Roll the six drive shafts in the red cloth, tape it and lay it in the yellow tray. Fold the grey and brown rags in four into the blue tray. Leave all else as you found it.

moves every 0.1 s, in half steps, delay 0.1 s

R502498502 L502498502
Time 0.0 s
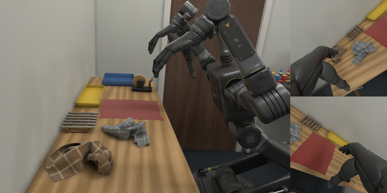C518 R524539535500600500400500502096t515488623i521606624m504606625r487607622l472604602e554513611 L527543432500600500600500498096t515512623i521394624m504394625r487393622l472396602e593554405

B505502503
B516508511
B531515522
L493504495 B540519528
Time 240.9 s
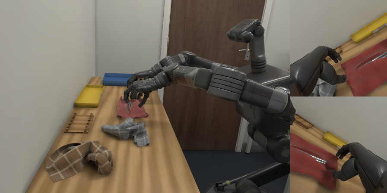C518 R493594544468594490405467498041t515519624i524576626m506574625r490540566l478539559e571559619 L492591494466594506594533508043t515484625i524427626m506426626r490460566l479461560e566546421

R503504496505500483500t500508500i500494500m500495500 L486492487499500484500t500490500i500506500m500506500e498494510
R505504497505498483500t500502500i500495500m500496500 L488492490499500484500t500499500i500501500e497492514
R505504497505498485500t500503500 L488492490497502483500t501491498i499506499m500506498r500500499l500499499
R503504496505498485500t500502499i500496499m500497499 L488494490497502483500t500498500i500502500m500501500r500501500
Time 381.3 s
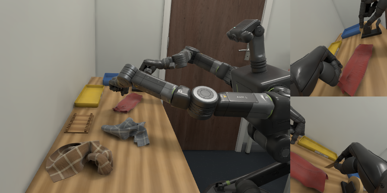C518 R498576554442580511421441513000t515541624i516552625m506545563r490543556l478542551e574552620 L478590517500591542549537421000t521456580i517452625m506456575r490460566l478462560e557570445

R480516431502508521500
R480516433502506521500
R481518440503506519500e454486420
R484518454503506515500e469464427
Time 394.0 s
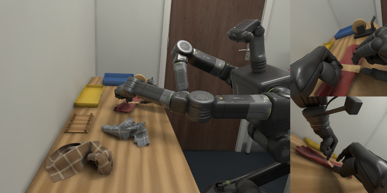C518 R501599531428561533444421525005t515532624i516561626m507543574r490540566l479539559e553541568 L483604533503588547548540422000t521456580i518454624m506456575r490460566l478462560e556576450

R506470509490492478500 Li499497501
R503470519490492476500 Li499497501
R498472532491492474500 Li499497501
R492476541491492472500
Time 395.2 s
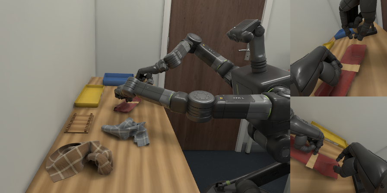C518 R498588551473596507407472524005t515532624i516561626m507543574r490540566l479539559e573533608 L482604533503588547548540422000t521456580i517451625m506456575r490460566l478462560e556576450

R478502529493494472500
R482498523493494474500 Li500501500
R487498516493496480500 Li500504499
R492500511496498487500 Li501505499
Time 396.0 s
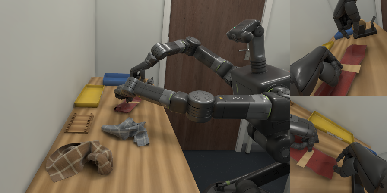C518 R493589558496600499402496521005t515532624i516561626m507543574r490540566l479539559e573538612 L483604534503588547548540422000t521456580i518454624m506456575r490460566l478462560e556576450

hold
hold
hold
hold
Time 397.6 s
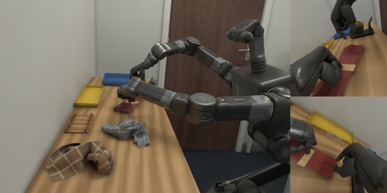C518 R493589558496600499402496521005t515532624i516561626m507543574r490540566l479539559e573538612 L486604533503588547548540422000t521456580i517453624m506456575r490460566l478462560e557576445

L504504499
Li500498501
hold
hold
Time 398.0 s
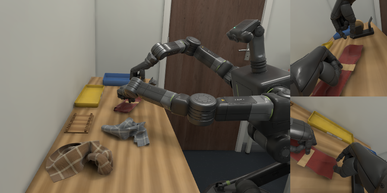C518 R493589558496600499402496521005t515532624i516561626m507543574r490540566l479539559e573538612 L486604533503588547548540422000t521456580i517453624m506456575r490460566l478462560e557576445

hold
hold
Li499499500
L502500500
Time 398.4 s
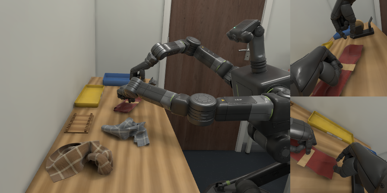C518 R493589558496600499402496521005t515532624i516561626m507543574r490540566l479539559e573538612 L486604532503588547548540422000t521456580i517452625m506456575r490460566l478462560e557576445

L502496500
L502492498i499500500e499492504
L504486499i500501500e500488502
L509486496
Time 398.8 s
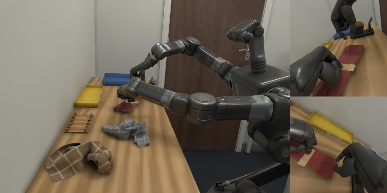C518 R493589558496600499402496521005t515532624i516561626m507543574r490540566l479539559e573538612 L486604533503588546548540422000t521456580i517451625m506456575r490460566l478462560e557576445

L515488495i500501500
L520494493
L521496494
L519500495
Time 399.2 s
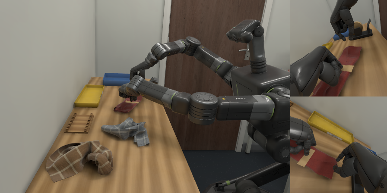C518 R493589558496600499402496521005t515532624i516561626m507543574r490540566l479539559e573538612 L488602532503588547548540422000t521456580i517453624m506456575r490460566l478462560e557574442

L513504496
L507506497
L502508498
L502508498
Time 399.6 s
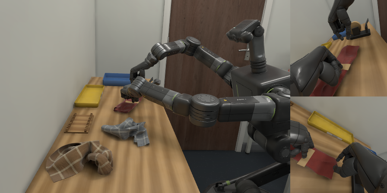C518 R493589558496600499402496521005t515532624i516561626m507543574r490540566l479539559e573538612 L490603531503588547548540422000t521456580i517453624m506456575r490460566l478462560e557575439

L504506499
L504504499
L502502498
L502502498i500499500
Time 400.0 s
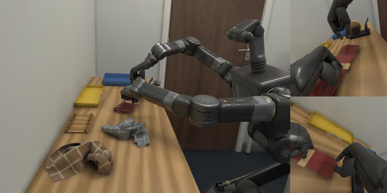C518 R493589558496600499402496521005t515532624i516561626m507543574r490540566l479539559e573538612 L490604532503588547548540422000t521456580i517453624m506456575r490460566l478462560e557576439

hold
hold
hold
hold
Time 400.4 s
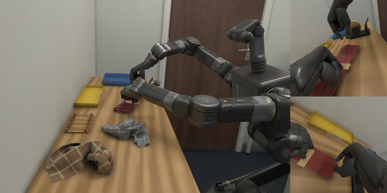C518 R493589558496600499402496521005t515532624i516561626m507543574r490540566l479539559e573538612 L490604532503588547548540422000t521456580i518454624m506456575r490460566l478462560e557576439

Li499497501
hold
Li499496501
hold
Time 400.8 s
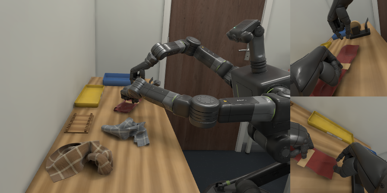C518 R493589558496600499402496521005t515532624i516561626m507543574r490540566l479539559e573538612 L490604532503588547548540422000t521456580i517453624m506456575r490460566l478462560e557576439

hold
Li499496501
hold
L502498498i499495502
L502494498
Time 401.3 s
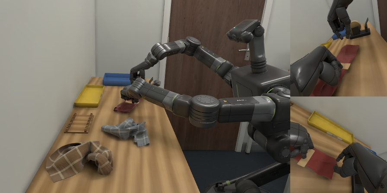C518 R493589558496600499402496521005t515532624i516561626m507543574r490540566l479539559e573538612 L490604532503588547548540422000t521456580i517453624m506456575r490460566l478462560e557576439

L502488498
L504484499i500499500
L511486498i500503499
L517492495
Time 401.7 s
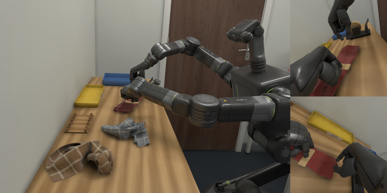C518 R493589558496600499402496521005t515532624i516561626m507543574r490540566l479539559e573538612 L490603532503588547548540422000t521456580i517449626m506456575r490460566l478462560e557575439

L520498493i501503499
L520500493i500501500
L515502495i500501500
L509504496
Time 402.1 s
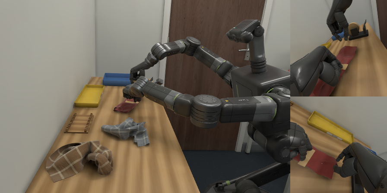C518 R493589558496600499402496521005t515532624i516561626m507543574r490540566l479539559e573538612 L493603531503588547548540422000t521456580i517452624m506456575r490460566l478462560e558574435

L505508497e500502502
L504510499
L504506499
L504506499
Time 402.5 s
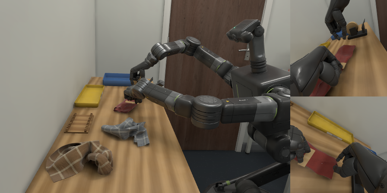C518 R493589558496600499402496521005t515532624i516561626m507543574r490540566l479539559e573537612 L494604531503588547548540422000t521456580i517452625m506456575r490460566l478462560e558574434

hold
hold
L502502498
L502498498
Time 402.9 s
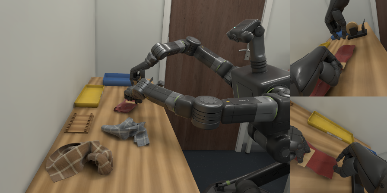C518 R493589558496600499402496521005t515532624i516561626m507543574r490540566l479539559e573537612 L495604531503588547548540422000t521456580i517452625m506456575r490460566l478462560e558575434

L502490498
L504484499
L504478499
L501474496500498500500
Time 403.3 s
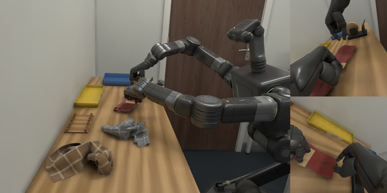C518 R493589558496600499402496521005t515532624i516561626m507543574r490540566l479539559e573538612 L495603530503588547548540422000t521456580i517452625m506456575r490460566l478462560e558574434

L496474491496492501500
L492474486492486501500
L487474481488480500500
L480474476484476499500
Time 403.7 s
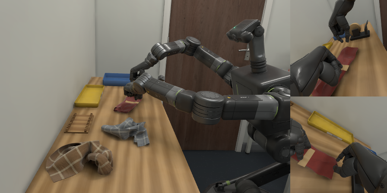C518 R493589558496600499402496521005t515532624i516561626m507543574r490540566l479539559e573537612 L493599529501590544552537423000t521456580i517452625m506456575r490460566l478462560e558569433

L478474476482474499500e506430511
L478474476482472499500
L478474476482470499500
L478476476482470499500
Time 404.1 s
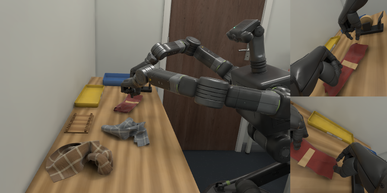C518 R493589558496600499402496521005t515532624i516561626m507543574r490540566l479539559e573537612 L488594524495594533566528430000t521456580i517452625m506456575r490460566l478462560e560555434

L478480474482472497500
L480486474483472495500
L482490474483472493500
L484490475485472493500
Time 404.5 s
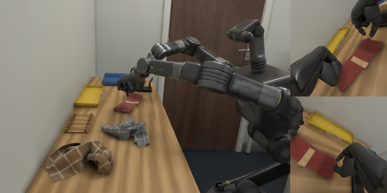C518 R493589558496600499402496521005t515532624i516561626m507543574r490540566l479539559e573537612 L483591518492598519580517442000t521456580i517452625m506456575r490460566l478462560e562544439

L484490475485474493500
L486492477485476493500
L489494482489480494500
L494496487493488495500
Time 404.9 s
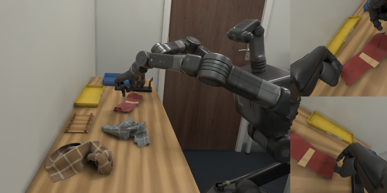C518 R493589558496600499402496521005t515532624i516561626m507543574r490540566l479539559e573537612 L480589513495600507590507457000t521456580i517452625m506456575r490460566l478462560e563540446

L498498491496494497500
hold
hold
hold
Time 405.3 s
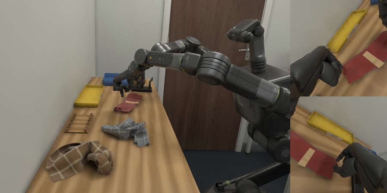C518 R493589558496600499402496521005t515532624i516561626m507543574r490540566l479539559e573537612 L479589511497600503593504463000t521456580i517452625m506456575r490460566l478462560e563539448

Lt500499502i500497501
Lt499502518i499483504m500499511
Lt496519538i500468504m499486534
Lt495542541i504454501m499463547l500499500
Lt495552525i505462498m500443538l501499500
Lt498537507i503471495m501457517
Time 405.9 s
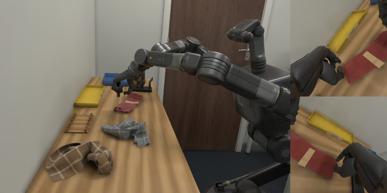C518 R493589558496600499402496521005t515532624i516561626m507543574r490540566l479539559e573537612 L479589511497600503593504463022t518472617i517424629m505445608r490460566l478462560e563539448

Lt499519498i504485496m501474502
Lt500508498m501488499
hold
hold
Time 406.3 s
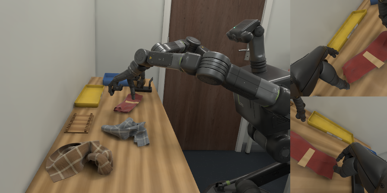C518 R493589558496600499402496521005t515532624i516561626m507543574r490540566l479539559e573537612 L479589511497600503593504463096t515510623i523395624m506398625r490460566l479461560e563539448

hold
Rt500499500i500502500m500500501 Lm500499500
Rt499490502i500513502m499500509
Rt499474502i503528502m498514535
Rt500463500i506534501m498541548
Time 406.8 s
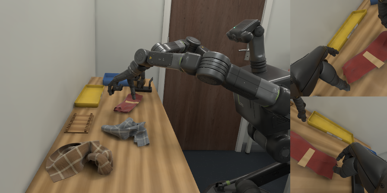C518 R493589558496600499402496521014t515527626i515569627m506543580r490540566l479539559e573537612 L479589511497600503593504463096t516512623i524394624m506394625r490460566l479461560e563539448

Rt501466497i504528498m499554540
Rt501478496i506519496m502545517
Rm502528502
Rm501513499
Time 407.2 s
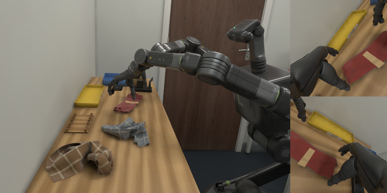C518 R493589558496600499402496521095t515490624i522603625m505596626r490540566l479539559e573537612 L479589511497600503593504463096t516512623i524394624m506394625r490460566l479461560e563539448

hold
hold
Rm500501500
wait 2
R500504498t500501500i500498501 L504504499t499497501i500502501m500503500
R500512500t500502501m500498500 L504512499e497504506
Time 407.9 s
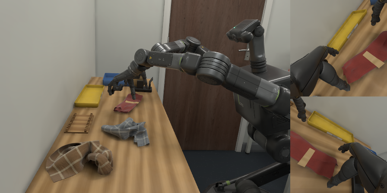C518 R493589558496600499402496521096t515487623i524606624m506606625r490540566l479539559e573537612 L479589511497600503593504463096t516512623i524394624m506394625r490460566l479461560e563539448

R500524500498498500500 L503524496500500498500e495512503
R500532500498496498500 L502532498e494518501
R498540500498496498500 L504542499e492520501
R496538499 L505540497502500498500e492518499
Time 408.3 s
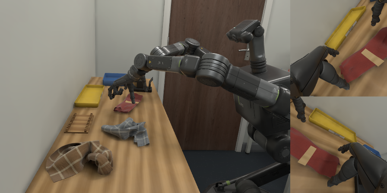C518 R492595558497600499402497519096t515489624i524604625m506604625r490540566l479539559e572540613 L479595511498600504593503463096t515509624i524396625m506396625r490460566l479461560e562541448

R500532500498498500500 L505532497502500498500
R502530500498498500500 L505530497
R500522500 L502522498
R500516498 L502516498
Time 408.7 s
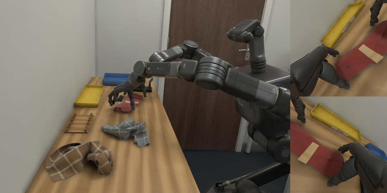C518 R492603558497600497402498518096t515489624i524604625m506604625r490540566l479539559e571543613 L479603511499600504593502463096t515509624i524396625m506396625r490460566l479461560e561544448

R502510498 L502510498
R504506499 L502504498
R502502498 L502502498
hold
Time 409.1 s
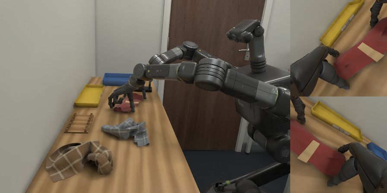C518 R492605558497600497402498518096t515489624i524604625m506604625r490540566l479539559e571544614 L479605511499600504593502463096t515509624i524396625m506396625r490460566l479461560e561545447

hold
R502496498
hold
R502500498 L502500498
R502502498 L502502498
R502506498 L502504498
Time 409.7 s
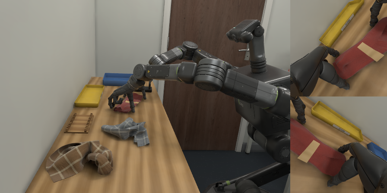C518 R492605558497600497402498518096t515489624i524604625m506604625r490540566l479539559e571545614 L479606511499600504593502463096t515509624i524396625m506396625r490460566l479461560e561545447

R502504498 L503504496
hold
hold
hold
Rm501500500
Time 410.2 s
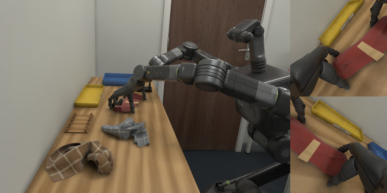C518 R492606558497600497402498518096t515489624i524604625m506604625r490540566l479539559e570545614 L479606511499600504593502463096t515509624i524396625m506396625r490460566l479461560e560546447

hold
Rt500508501i500494500m500495500 Lt500494500i500504500m500505500
hold
Ri500495500m500495500 Lt500494500i500504500m500505500
Rt500505500i500495500m500494500 Lt500494500i500505500m500506500
Rt500505500i500494500 Lt500493500i500505500
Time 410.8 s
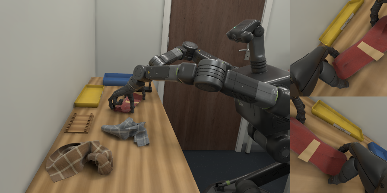C518 R492606558497600497402498518088t515496624i524598625m506600625r490540566l479539559e570545613 L479606511499600504593502463088t515504624i523401625m506401625r490460566l479461560e560546447

Rt500505500m500494500 Lt500493500i500505500m500506500
Rt500506500i500494500m500495500 Lt500492500i500505500m500505500
Rt500507500i500494500m500495500 Lt500492500i500505500m500505500
Rt500507500i500494500m500495500 Lt500492500i500505500m500505500
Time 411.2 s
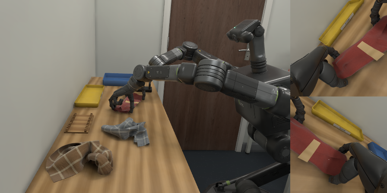C518 R492606558497600497402498518077t515500624i524590625m506593625r490540566l479539559e570545613 L479606511500600504593502463075t515498624i523408625m506408625r490460566l479461560e560546447

R500500500t500507500i500494500m500495500 Lt500492501i500505500m500505500
Rt500507500i500494500m500495500 Lt500493501i500505500m500505500
Rt500507500i500494500m500495500 Lt500493500i500505500m500505500
Rt500507500i500495500m500495500 Lt500495500i500505500m500505500
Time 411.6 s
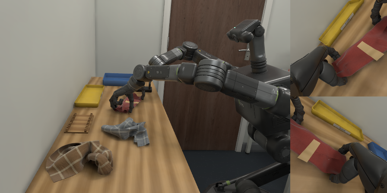C518 R492606558498600497402498518065t515505624i524583625m506587625r490540566l479539559e570545613 L479606511500600504593502463064t515493624i523414625m506414625r490460566l479461560e560546447

Rt500507500i500495500m500495500 Lt500495500i500505500m500505500
Rt500507500i500495500m500495500 Lt500495500i500505500m500505500
Rt500507500i500495500m500495500 Li500505500m500505500
Ri500495500m500495500 Li500505500m500505500
